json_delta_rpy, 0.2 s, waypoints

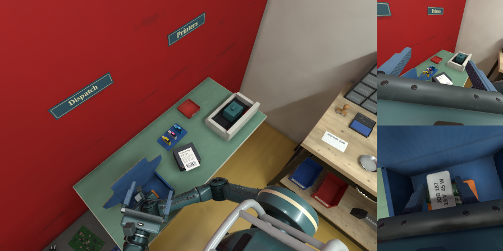R 529 56 47, 58 -4 -81, -5 -100 2, 58. L 400 26 449, 52 -85 -7, -85 -51 -14, 110. Base. Camera 192 82 1141, 35 -39 -85, -73 -68 0

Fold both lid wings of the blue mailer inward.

{"right": {"position": {"x": 0.1, "y": -0.1, "z": 20.1}, "rotation": {"roll": 0.0, "pitch": 0.4, "yaw": 0.0}}, "left": {"position": {"x": 0.2, "y": -0.1, "z": -0.1}}, "base": {"forward": 0.1, "left": -0.2, "turn_left": 0.0}}
